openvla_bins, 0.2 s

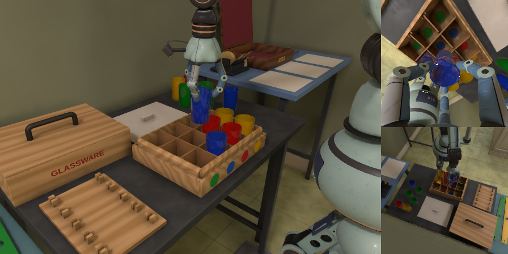R 29 -93 789, -2 88 47, 41 -42 81, 51, tips 0 -33 146, 29 17 146, -30 17 146. Base. Camera 482, 3 -89 -46

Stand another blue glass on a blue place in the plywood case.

122 141 126 127 132 129 64 128 128 128 128 128 128 127 127 128 128 128 128
